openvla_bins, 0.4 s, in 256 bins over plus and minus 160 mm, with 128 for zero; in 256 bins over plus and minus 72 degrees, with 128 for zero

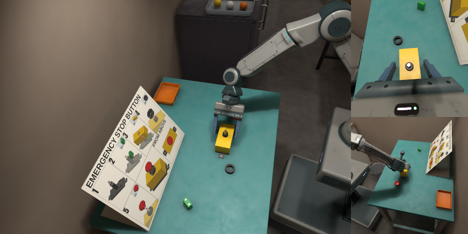R 199 64 997, -11 97 22, -95 -17 27, 76. Base. Camera 893, -11 -63 -77

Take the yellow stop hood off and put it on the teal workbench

130 137 139 128 128 128 175 128 128 128
